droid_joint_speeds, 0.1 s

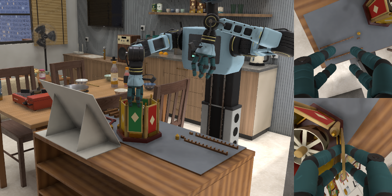R joints 80 6 -76 53 74 -93 13, 584 -36 192, 3 1 -100, 84 54 3, 0, tips 18 -7 130, 19 7 130, -19 8 130, -19 -6 130. L joints 101 60 -79 124 99 -96 135, 409 187 333, 16 -6 -98, -35 -94 0, 24, tips 19 20 131, 19 -20 131, -19 -20 131, -19 20 131. Torso joints 790. Base. Camera 1582 962 590, -71 -66 -25, -68 73 2

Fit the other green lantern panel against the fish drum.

[0.06, 0.21, -0.18, 0.33, 0.19, 0.05, 0.16, 1.00, 0.000, -0.005, 0.014, 0.000, 0.000, 0.000, 0.000, 0.000, 0.000, 0.000, 0.000, 0.000, 0.00, 0.00, 0.00, 0.00, 0.00, 0.00, 0.00, 0.79, 0.000, 0.000, 0.000, 0.000, 0.000, 0.000, 0.000, 0.000, 0.000, 0.000, 0.000, 0.000, -0.001, 0.000, 0.000, 0.00]
